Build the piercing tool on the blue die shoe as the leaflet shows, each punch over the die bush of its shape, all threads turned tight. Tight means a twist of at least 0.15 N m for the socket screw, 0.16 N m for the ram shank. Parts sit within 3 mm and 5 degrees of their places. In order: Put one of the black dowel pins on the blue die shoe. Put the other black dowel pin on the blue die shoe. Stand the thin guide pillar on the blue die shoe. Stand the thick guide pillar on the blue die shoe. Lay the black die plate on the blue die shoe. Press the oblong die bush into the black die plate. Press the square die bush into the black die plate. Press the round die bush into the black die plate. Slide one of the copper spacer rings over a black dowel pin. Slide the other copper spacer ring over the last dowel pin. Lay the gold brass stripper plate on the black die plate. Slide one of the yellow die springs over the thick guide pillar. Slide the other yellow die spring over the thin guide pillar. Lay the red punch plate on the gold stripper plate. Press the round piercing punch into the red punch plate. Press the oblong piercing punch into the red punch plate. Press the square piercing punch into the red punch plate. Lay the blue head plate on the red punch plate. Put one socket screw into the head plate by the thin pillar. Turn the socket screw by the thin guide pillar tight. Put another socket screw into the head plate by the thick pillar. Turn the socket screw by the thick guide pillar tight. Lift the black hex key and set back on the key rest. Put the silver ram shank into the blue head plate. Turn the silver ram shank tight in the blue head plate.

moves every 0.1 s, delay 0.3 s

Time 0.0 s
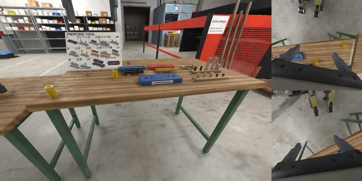C530 R551491287500600500402500518110e591470238 L473493331500600500402500518110e437472279 E510530

hold
R500498500 L500498500
R500494500e500494500 L500494500e500494500
R500489500e500488500 L500489500e499487500
R500483500e501482500 L500483500e499482500
R500478500e499479500 L500478500e501480500
R500474500e497478501 L500473500e505478499
R500474500e497477500 L500474500e506477498
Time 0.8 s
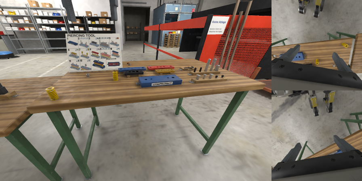C530 R551491287500600500402500518110e590471238 L473492331500600500402500518110e437473279 E510530

R500477500e499478500 L500477500e502478499
R500479500e501479500 L500480500e499479500
R500480500e501479500 L500480500e499479500
R500479500e500479500 L500479500e500479500
R500478500e499478499 L500478500e501478499
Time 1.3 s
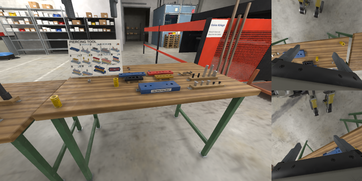C530 R551489287500600500402500518110e589471238 L473491331500600500402500518110e439473279 E510530

R500480500e501480501 L500480500e498480501
R500480500e501480501 L500480500e499480501
R500480500e501480500 L500480500e499480500
R500480500e500479500 L500479500e500479500
R500479500e500479500 L500479500e500479500
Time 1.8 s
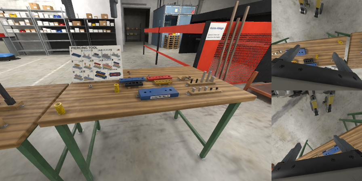C530 R551489287500600500402500518110e590471238 L473491331500600500402500518110e438473279 E510530

R500479500e501479500 L500480500e499479500
R500479500e500479500 L500479500e500479500
R500480500e501479500 L500479500e500479500
R500482500e501479500 L500481500e497480501
R500486500e503481499 L500486500e494481501
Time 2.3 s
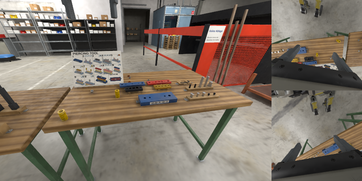C530 R550489287500600500402500518110e590471238 L473491331500600500402500518110e438473279 E510530

R500492500e502488499 L500492500e496488500
R500497500 L500497500e499495500
hold
hold
hold
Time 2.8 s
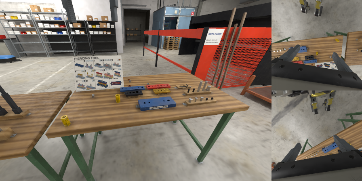C530 R550491287500600500402500518110e591470238 L473493331500600500402500518110e437472279 E510530

E500501
E493514
E481540
E467568
E461581
E466571
hold
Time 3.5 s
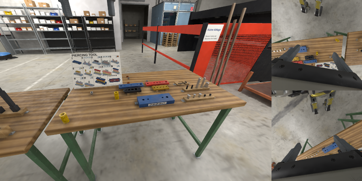C533 R549490288500600500401500516110e590469240 L471492331500600500401500515110e435471278 E509533

hold
hold
hold
hold
hold
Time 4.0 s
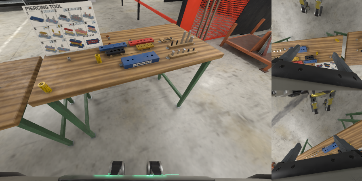C551 R539483299500600500400500500110e587463257 L455485328500600500400500500110e429465271 E500552

hold
B501500498
B507500490
B515500476
R501500502 B525499462
L502501503 B533498450
B539498440
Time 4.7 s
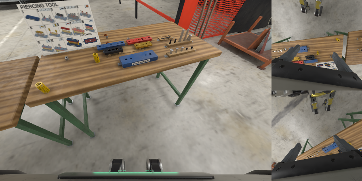C551 R539483299500600500400500500110e587463258 L455485328500600500400500500110e428464270 E500552

B544498432
R501500500 B547497427
B548496425
B547496426
B545497429
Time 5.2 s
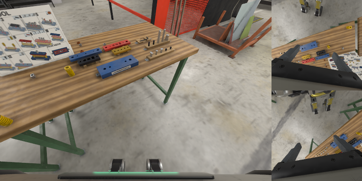C551 R539483299500600500400500500110e587463258 L455485329500600500400500500110e428464266 E500552

B541498435
B536498444
B529499456
B520499469
B511500482
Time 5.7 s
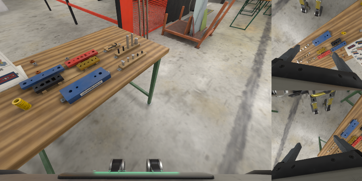C552 R539483299500600500400500500110e587463257 L455485329500600500400500500110e428464267 E500552

R498499498 B505500496
L498499498 B506500510
B512500524
B520501536
R499501503 B526501547
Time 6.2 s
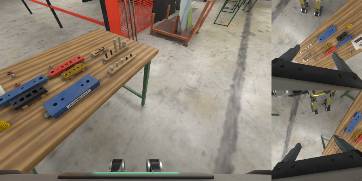C551 R539483299500600500400500500110e587463257 L455485328500600500400500500110e429464271 E500552

L499501501 B532502556
B537502564
B540502571
L498501501 B542503576
B543503577
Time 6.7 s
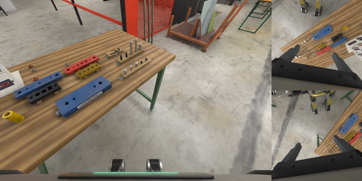C551 R539483299500600500400500500110e588463254 L455485328500600500400500500110e429464271 E500552

B543503577
B542503575
R500500500 B539503570
B535502563
L500499499 B531502555
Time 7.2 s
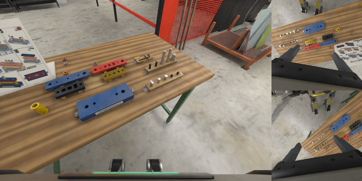C552 R539483299500600500400500500110e588463253 L454485328500600500400500499110e429464270 E500552

L501499499 B525501545
B518501533
R501500498 B511500521
L501499498 B505500509
L502499499
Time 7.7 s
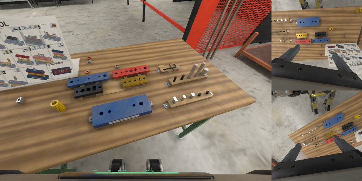C552 R539483299500600500400500500110e588462256 L455485328500600500400500500110e429464270 E500552

hold
hold
hold
hold
hold
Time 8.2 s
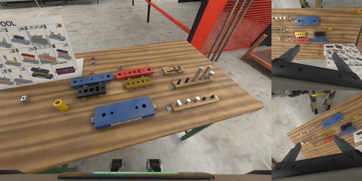C551 R539483299500600500400500500110e587463258 L455485328500600500400500500110e428464271 E500552

R502505504500503500496 L495507498500497500500
R504513508500508500488 L488515495500493500500e477505495
R506525514500512500500 L482527493500489500500e463511494
R508534518500515500479 L478537491500487500500e457515492
R509541520500517500500e517514511 L477543491500486500500e456519490
R510544520500518500491 L476545490500486500500e459522491
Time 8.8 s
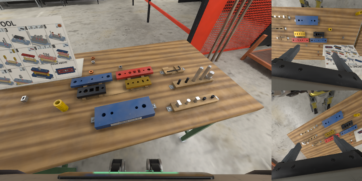C551 R540486301500600500400500505110e588463258 L453488327500600500400500495110e424465269 E500552

R510546520500518500500e517517514 L477546490500486500500e461525492
R510546520500518500492e516519516 L477547490500486499500e464527493
R509546520501518500500e513517514 L477547491500486499500e466531494
R509547520501518500491e510516513 L477547491499486500500e469532493
R509547520500518500500e509517514 L477546490499486500500e473531491
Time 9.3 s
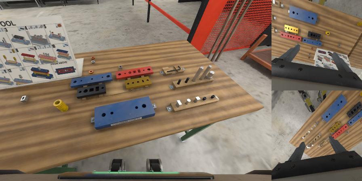C551 R545507311500600500407500536081e596470264 L441511322500600500405500470110e402476265 E500552

R510548520500518500492e510522518 L478546491500486500500e475534491
R510548520500517500500 L478547491500487500500
R510547519500517500492 L478547491500487500500
R510547519501517500500e506522516 L478547491500487500500e482535488
R509547519501517500492e506525517 L479547491500488500500e484536488
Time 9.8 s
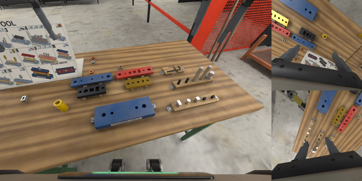C551 R550533322500600500424500565056e602480272 L428536317500600500416500446110e385493260 E500552

R509548520500517500500e505528518 L482543493500489500500e488532488
R509548519500517500492e502526517 L485536494500491500500e492526489
R509547519501517500500e499523515 L490527495500493501500e495518492
R509546518501516500495e500526514 L494520497500496501500
R507541515500513500500e500525513 L497510499500498500500
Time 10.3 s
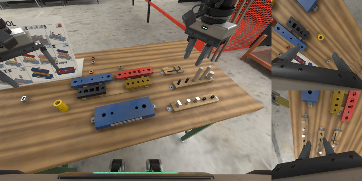C551 R555559332500600500448500585040e605493281 L417561313501600500431501428110e376511253 E500552

R506534512500510500500 L499503500
R504525508501507500500
R502517504501504500500
R500509501
R500504500
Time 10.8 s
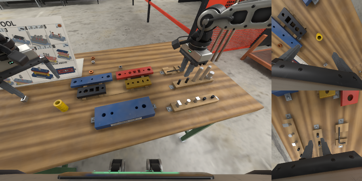C552 R559582341500600499472501596027e604505289 L414570311500600500436500423110e374517251 E500552

R500502500
R500501500
hold
hold
R499507499
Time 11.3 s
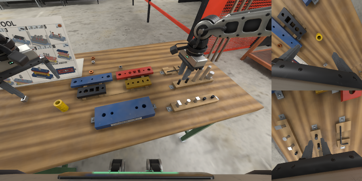C551 R559587342500600500476500597027e604508290 L414570311500600500436500423110e375517251 E500552

R498514498
R499520499e502516503
R500520500
R501517500
R500511500
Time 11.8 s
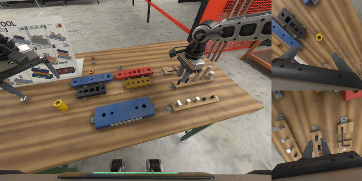C551 R559591341500600500475500597027e603509291 L414570311500600500436500423110e375517251 E500552

R499506500
hold
R500500500
R500500500500500500473
hold
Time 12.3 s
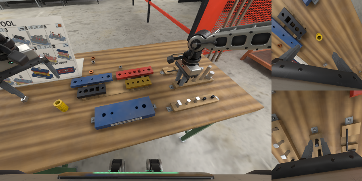C551 R559597341500600500476500597027e603514292 L414570311500600500436500423110e375516251 E500552

hold
hold
R500498500
R500489500
R497479498
R484477491
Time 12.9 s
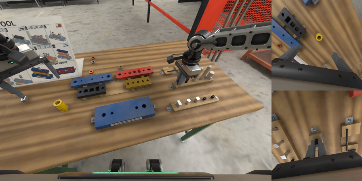C551 R559597341500600500476500597011e603514292 L414570311500600500436500423110e375517251 E500552

R469482483
R457486477
R452489475e479487511
R451492474e474487513
R450494474e472490514
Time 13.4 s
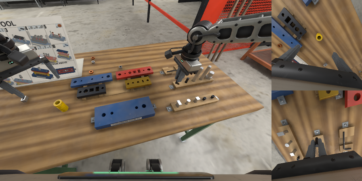C551 R552589338500600500476500597011e602510292 L414570311500600500436500423110e374516251 E500552

R450494474e469492514
R450495473e466492513
R450495473e462492512
R450496473e460494511
R450496474e458495509
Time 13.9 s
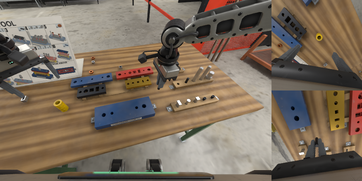C551 R526585324501600500476500597011e588504299 L414570311500600500436500423110e375516251 E500552

R450498474e456497507
R451499474e455499505
R452500474e454500502
R457501477e458501499
R463503481e464503498
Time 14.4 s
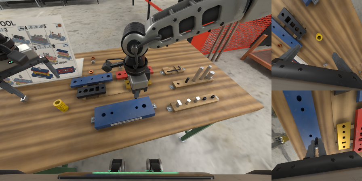C551 R499582309501600500476500597011e566500304 L414570311500600500436500423110e375516251 E500552

R475506487e475506499
R486508492e485504499
R494507497
hold
R500502500
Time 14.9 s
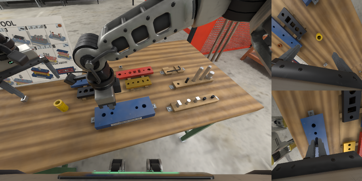C551 R478584298501600500476500597011e545502304 L414570311500600500436500423110e375516251 E500552

hold
hold
hold
hold
R500506500
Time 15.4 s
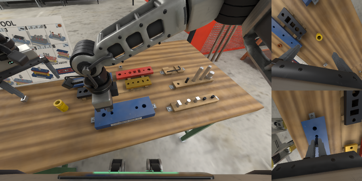C551 R477586297500600500476500597011e543503304 L414570311500600500436500423110e375516251 E500552

R499512500
R499513500
R499509500
R500507500
R500508500
R500509500
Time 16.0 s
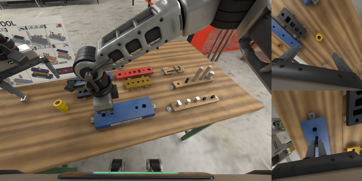C551 R477590297500600500476500597011e542505304 L414570311500600500436500423110e375516251 E500552

R500508500
R500504500
R500501500
hold
hold
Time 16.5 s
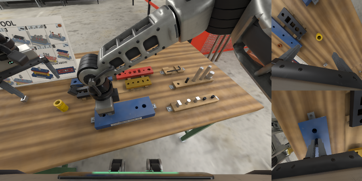C551 R476594297500600500476500597011e541507305 L414570311500600500436500423110e375516251 E500552

R500500500499500500510
R500500500499500500507
hold
hold
R500494500
R500483500
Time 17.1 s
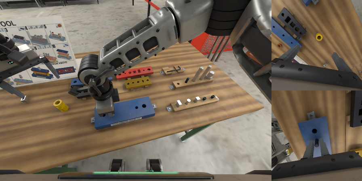C551 R476594297500600499476501597018e541508305 L414570311500600500436500423110e375516251 E500552

R508476504
R523476512
R537481519500500500503
R546488523
R550494524500500500500
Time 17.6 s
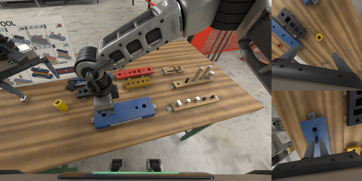C551 R478588298500600499476501597018e544505304 L414570311500600500436500423110e375516251 E500552

R550496525e548496494
R550497525
R550498525
R551499525500500499503
R551499525
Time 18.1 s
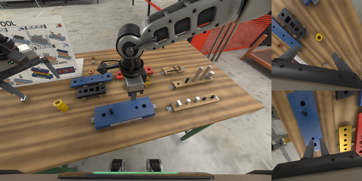C551 R501582310499600500476500597021e568501304 L414570311500600500436500423110e374517251 E500552

R551499525
R551500526e534504483
R550501526e529505484
R550501525e527507484
R550502524500500500500e524508485
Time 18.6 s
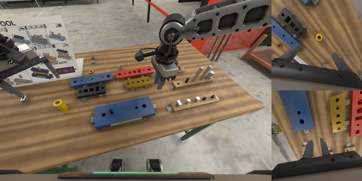C551 R525581322500600500476500597024e591503297 L414570311500600500436500423110e375516251 E500552

R550502525
R547504524500500500503
R541506520
R531507515
R519508510
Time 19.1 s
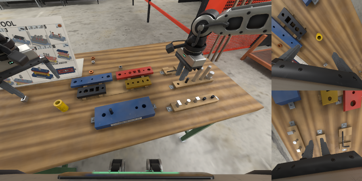C551 R555582337499600499475500597024e605507289 L414570311500600500436500423110e374517251 E500552

R510508505
R503506502
hold
hold
R500500500
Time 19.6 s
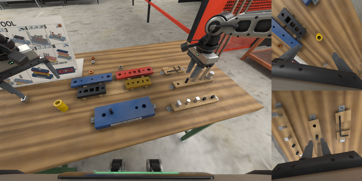C551 R570586344499600499475501597027e609512287 L414570311500600500436500423110e375517251 E500552

hold
hold
R500508500501500499500
R500515499
R500520499
R500521500
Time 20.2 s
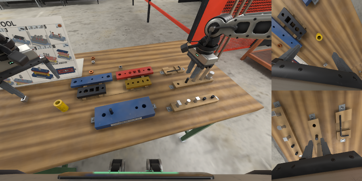C551 R570587344500600500476500597027e609512287 L414570311500600500436500423110e375517251 E500552

R500517500
R500512500e497502503
R500506500
hold
hold
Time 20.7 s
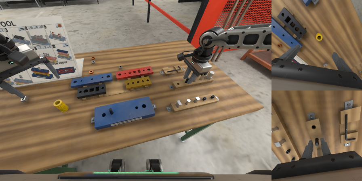C551 R570596344500600500475500597027e608516288 L414570311500600500436500423110e375516251 E500552

R500500500500500500473
hold
hold
hold
R500498500
R500489500
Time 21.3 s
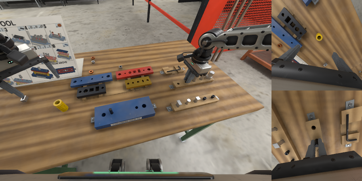C551 R570597344500600500475500597011e608515289 L414569311500600500436500423110e375516251 E500552

R498480499
R485477491
R471480483
R460485476
R455489473
R453491472e483486510
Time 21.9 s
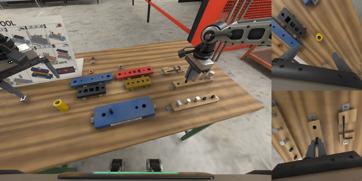C551 R567590342500600500476500597011e608512287 L414569311500600500436500423110e374516251 E500552

R453492472
R453494472
R452495472
R452495472
R453496472e466490515
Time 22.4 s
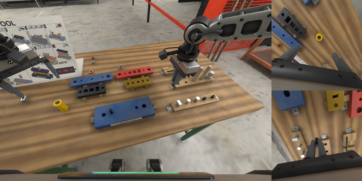C551 R544584328501600501475500597011e601506291 L414570311500600500436500423110e375516251 E500552

R453498472e462490514
R454499472
R459501475
R466503480
R476506487
